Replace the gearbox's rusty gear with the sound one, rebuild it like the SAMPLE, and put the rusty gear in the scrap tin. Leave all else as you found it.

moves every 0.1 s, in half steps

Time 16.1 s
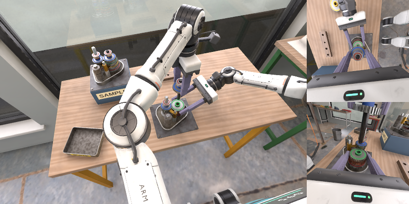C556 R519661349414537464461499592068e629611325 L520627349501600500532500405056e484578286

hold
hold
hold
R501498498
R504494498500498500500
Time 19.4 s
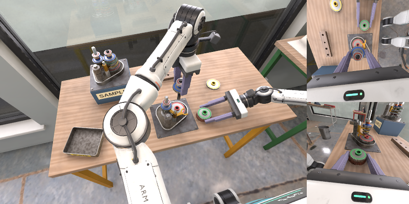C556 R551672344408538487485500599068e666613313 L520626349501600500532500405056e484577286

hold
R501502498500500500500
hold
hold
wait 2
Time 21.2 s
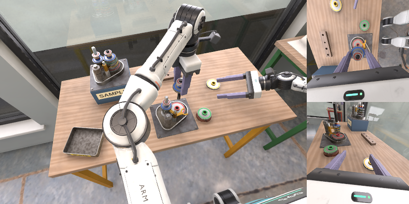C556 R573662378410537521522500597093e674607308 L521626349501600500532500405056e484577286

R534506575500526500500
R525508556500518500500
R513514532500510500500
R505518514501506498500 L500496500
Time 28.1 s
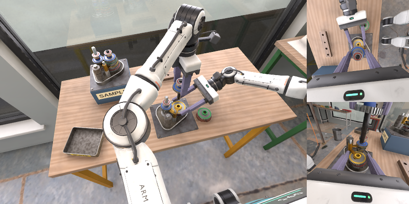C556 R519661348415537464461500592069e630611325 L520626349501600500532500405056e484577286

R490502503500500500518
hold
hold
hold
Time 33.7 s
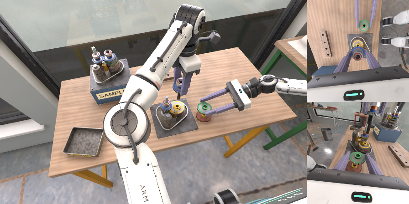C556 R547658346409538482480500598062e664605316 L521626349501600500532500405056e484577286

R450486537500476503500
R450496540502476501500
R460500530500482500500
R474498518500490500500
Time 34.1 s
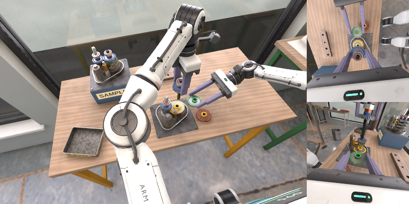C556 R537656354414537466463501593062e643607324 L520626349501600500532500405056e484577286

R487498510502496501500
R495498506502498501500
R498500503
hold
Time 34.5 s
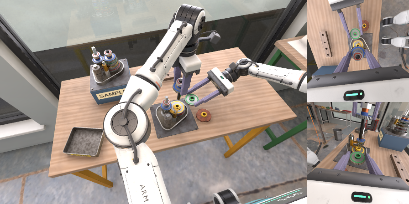C556 R535656355414537464461500592062e638608325 L520626349501600500532500405056e484577285

R500498500500500500500
hold
R500498500
hold
R498498499
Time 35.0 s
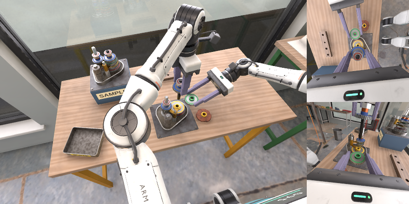C556 R535656356415537464461500592062e638608325 L520626349501600500532500405056e484578286

R491498496
R480498490
R465498484
R453500480
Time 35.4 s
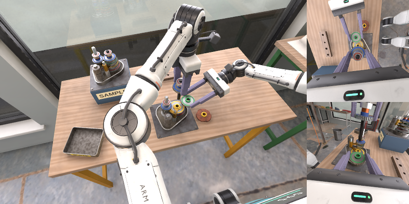C556 R531656354415537464461500592062e636608325 L520626349501600500532500405056e484578286

R448500476
R450498477500500500500
R460498483
R474498488
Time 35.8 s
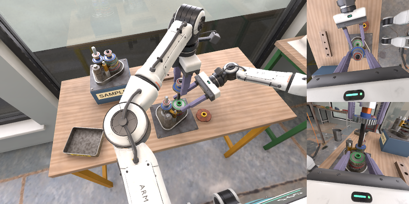C556 R519656349415537464461500592062e631609325 L520626349501600500532500405056e484578286

R486502495e490494500
R494504498500500500519
hold
R501502498
hold
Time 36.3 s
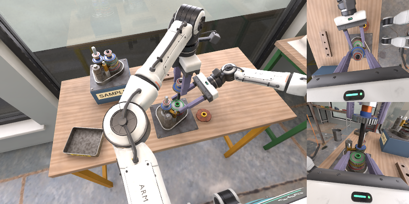C556 R518657348415537464461500592062e629608326 L520626349501600500532500405056e484577286

hold
hold
hold
hold
hold
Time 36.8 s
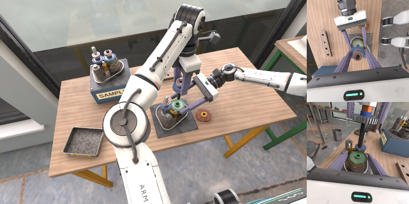C556 R518657348415537464461500592081e629608326 L520626349501600500532500405056e484577286

hold
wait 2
R511498506 L500504500
R523492510 L500512500
R544486518502498501500 L500526500
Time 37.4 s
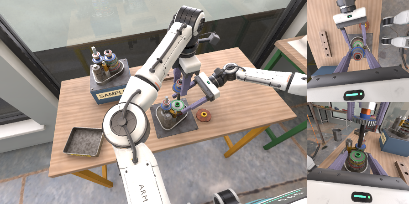C556 R521656350415537464461500592081e631608325 L520628349501600500532500405056e484578286

R562480524 L500534500
R580476530501500498500 L500538500
R590474527 L498532499
R593474522502498497500 L501526498
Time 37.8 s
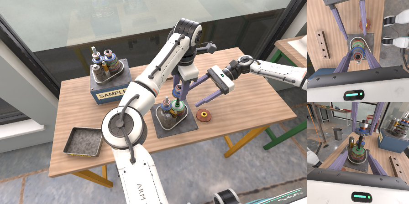C556 R534652355415538464460499592081e641605324 L520635349501600500532500405056e482583286

R594476518501496496500e543474492 L501522498
R595476516501496496500 L501522498
R594476515502496494500 L500522500
R588478513502496494500 L500522500
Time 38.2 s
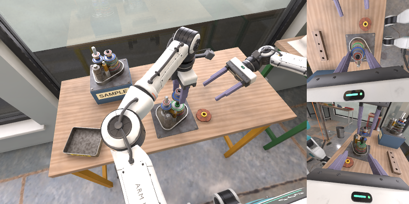C556 R558646359417542462458499591081e651600322 L520642349501600500532500405056e480585286

R576480512 L500522500
R554486508501498498500 L500522500
R532492504501498498500 L500522500
L498522499
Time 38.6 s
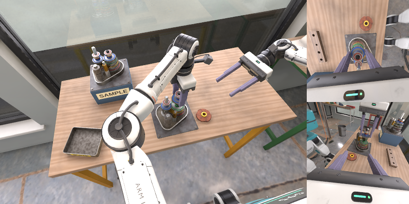C556 R570643361419544462457499590081e656598320 L520647349501600500532500405056e480588286

R503500500 L498524499
L500524500
R500500500 L500522500
L500516500
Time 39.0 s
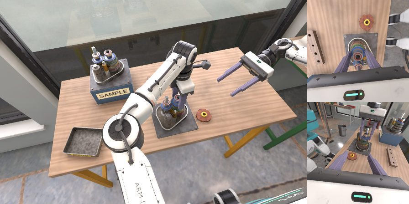C556 R571643361419544462457499590081e656598320 L520653349501600500532500405056e479591286

L501516498
L501510498
L500506500500500500511
L500502500
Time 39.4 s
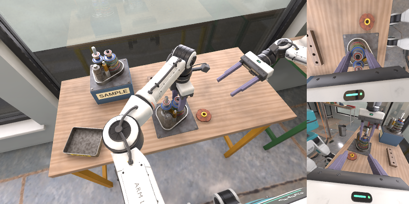C556 R571643361419544462457499590081e656598320 L520655349501600500532500405056e479593286

L502502501
hold
L500502500
hold
hold
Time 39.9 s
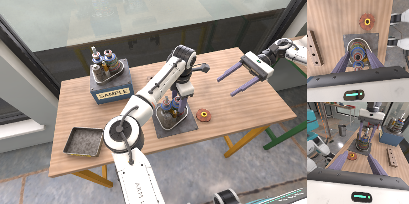C556 R571643361419544462457499590081e656598320 L520656349501600500532500405067e479593286

hold
L500488500500502500500
L500476500502506501500
L500462500502510501500e503476500
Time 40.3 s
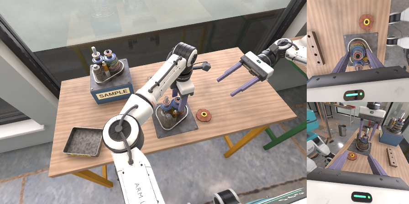C556 R571643361419544462457499590081e656598320 L520652349500600501529501404067e479592286

L498454499499510502500e509472502
L501462498499508502500e509478502
L501476498500506500460e503484500
L498486499500504500460
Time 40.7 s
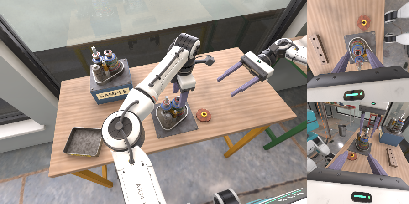C556 R571643361419544462457499590081e656598320 L520645349500600501523501403067e480587286

L499492502500502500460
hold
L500500500500500500461
hold
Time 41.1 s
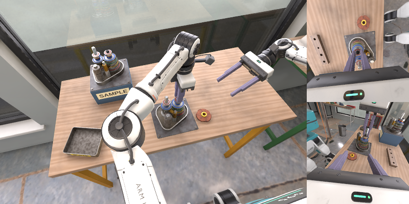C556 R571643361419544462457499590081e656598320 L520644349500600501523501403020e480586286

hold
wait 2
L500506500
L500512500
L500516500
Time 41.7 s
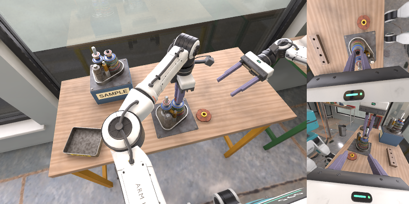C556 R571643361419544462457499590081e656598320 L520646349500600501523501403020e480587286

L500518500
L500518500
L500522500
L500524500
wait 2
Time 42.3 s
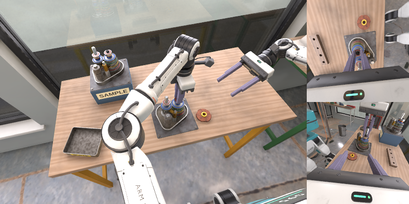C556 R571643361419544462457499590081e656598320 L520646349500600501523501403020e480588286

L500512500
L500496500
L506470499
L512444497501502496500
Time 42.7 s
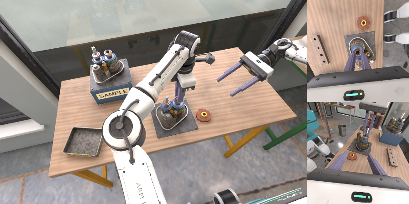C556 R571643361419544462457499590081e656598320 L521644349500600500523500403020e481587286

L529448494502508491500
L545466494504512485540
L566484492503516480540
L580496490504518475540e502512504
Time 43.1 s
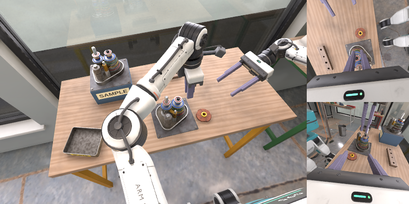C556 R571643361419544462457499590081e656598320 L530636348510599502515500401020e481585286

L587508488503520472540e499518502
L580520487502520474540
L566544489500516477540
L550564493500512483536
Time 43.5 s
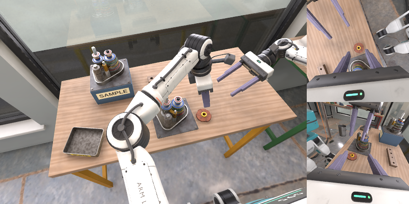C556 R571643361419544462457499590081e656598320 L549643345530595500500500400060e482591287

L531586496500506490500
L514596498499504494500
L503588500
L500570500
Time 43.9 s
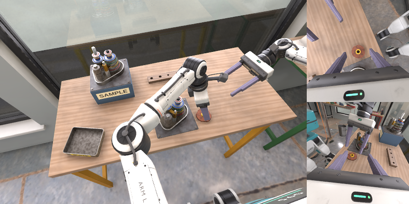C556 R571643361419544462457499590081e656598320 L552662344534594499497500400092e482603287

L500548500
L499528502
L499514502
L500506500
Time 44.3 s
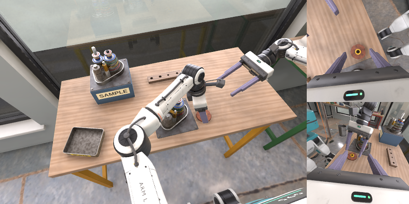C556 R571643361419544462457499590081e656598320 L552667344534594499497500400092e482607287

L500504500e497496498
Le498494499
hold
hold
hold
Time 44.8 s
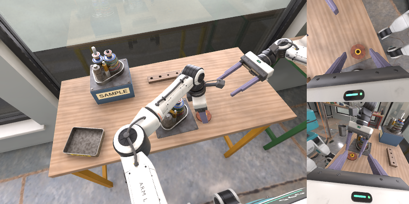C556 R571643361419544462457499590081e656598320 L552668344534594499497500400092e481607287

hold
L504506498
L508514499
L510522500
L510526500501498498500
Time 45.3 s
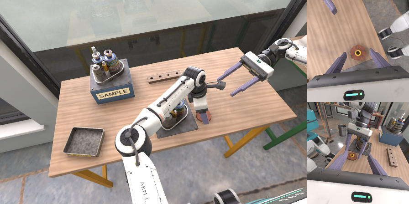C556 R571643361419544462457499590081e656598320 L553670344534594499497500400092e483608287

L508522499
L503514500500500500460
L502508501500500500460
L502506501500500500460
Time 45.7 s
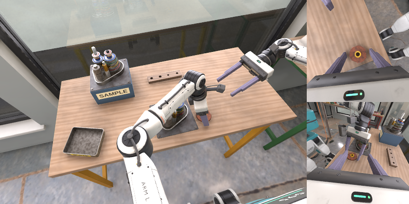C556 R571643361419544462457499590081e656598320 L554674344534594499498500400092e483610287

hold
hold
L501500498500500500460
L501500498500500500490
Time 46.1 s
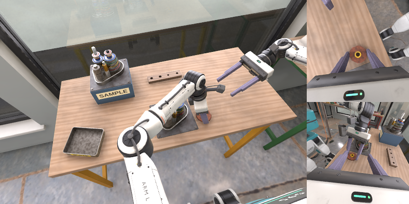C556 R571643361419544462457499590081e656598320 L554674344534594499498500400069e483610287

L500500500500500500490
L500500500500500500490
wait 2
L500486500
L500468500
L500440500
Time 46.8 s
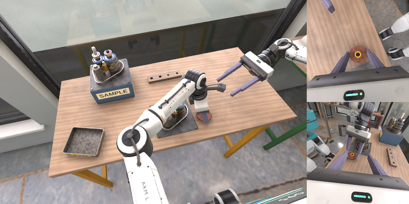C556 R571643361419544462457499590081e656598320 L554672344534594499497500400069e483609287

L497414500
L496398499e495444504
L491394498500498500500e493440502
L475400494500494500500e482448494
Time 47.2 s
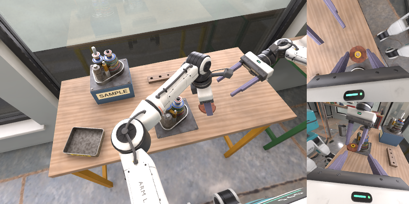C556 R571643361419544462457499590081e656598320 L553651344534594500498500400069e482598287

L457408490500490500500e468456486
L434426485500484500500e446468472
L417446480500480500500e432478461
Re499494502 L404470478498476499500e423492452
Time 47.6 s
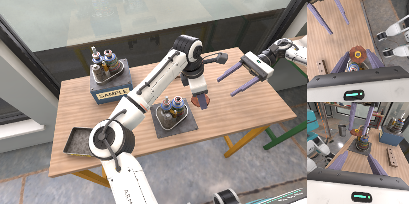C556 R571643361419544462457499590081e656599320 L540635341534594504510501400069e471591282

L398484476498476499500
L396494475500476500500
L395500476499474502500
L394500475497474500500
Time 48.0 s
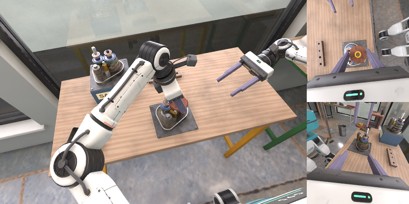C556 R571643361419544462457499590081e656597320 L517633336532594511529501404069e454592269

L394498475500474500500
L396498475500474500500e449500432
L396498475500476500500e456498432
L395498476500476500500e462498434
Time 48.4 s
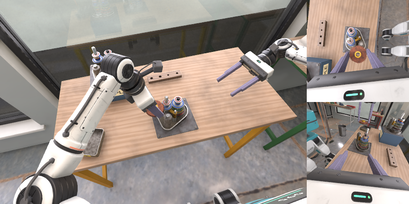C556 R571643361419544462457499590081e656598320 L497633331531594516545501411069e443593254

L394498475499474502500
L394498475499474502500
L395500476500474500500
L395498476500474500500
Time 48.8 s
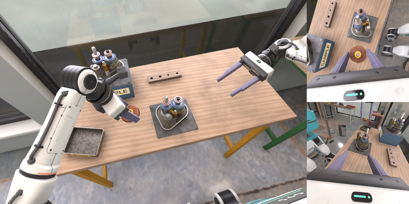C556 R571643361419544462457499590081e656597320 L473633326527594522561501421069e436594241

L395498474499474502500
L394498475499474502500
L394498475500474500500
L395500474500476500500
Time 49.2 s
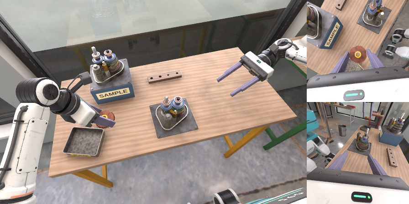C556 R571643361419544462457499590081e656597320 L447633320522594527578500437069e434595231

L396504475500476500500
L400518477500476500500e497496470
L408536479500476503500e496500472
L428556483500482503500
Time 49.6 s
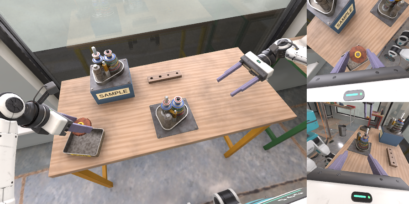C556 R571643361419544462457499590081e656598320 L425638315516594530588500452069e433595225

L445576486500486500500
L468584493500492500500
L485580496
L497560498
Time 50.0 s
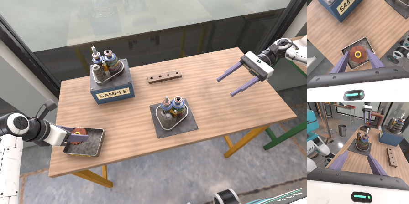C556 R571643361419544462457499590081e656598320 L417653313514594531591500458069e432599222

L498540499500498500500
L500520500
L501508498
L503502500
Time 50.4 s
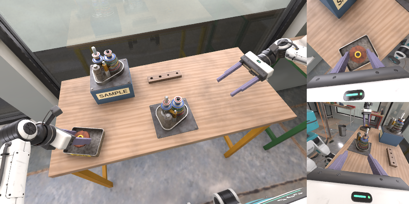C556 R571643361419544462457499590081e656598320 L416662313514594531591500458069e432601221

L500500500
hold
L500498500
hold
hold
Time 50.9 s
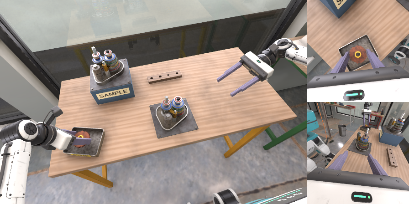C556 R571643361419544462457499590081e656598320 L416662313514594531591500458069e432601221

L502506501
L502518504
L500534503
L499544502
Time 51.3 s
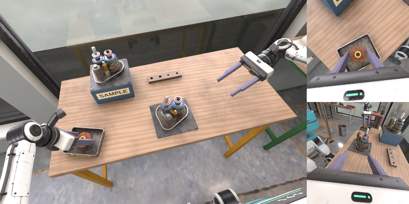C556 R571643361419544462457499590081e656598320 L417668313514594531591500459069e432602222

L500538500
L500526500
L500514500
L501510498500500500510
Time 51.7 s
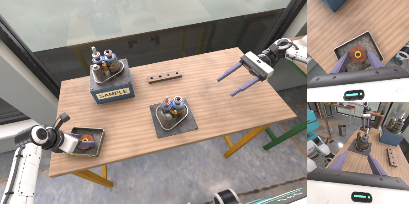C556 R571643361419544462457499590081e656598320 L417674314514594531591500458069e432604222

L501504498500500500509
hold
hold
hold
